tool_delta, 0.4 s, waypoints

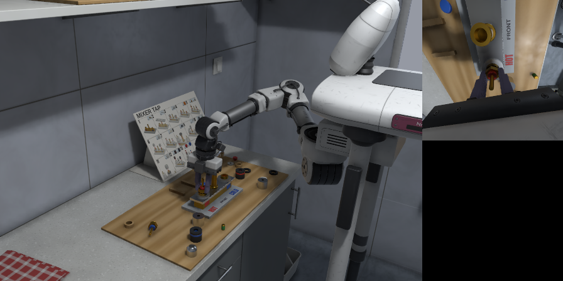R -12 705 1251, -6 100 -1, 89 5 -45, 25. Base. Camera 801, 1 39 92, 100 -3 0

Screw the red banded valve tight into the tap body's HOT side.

R500498501501500500510 B500500500
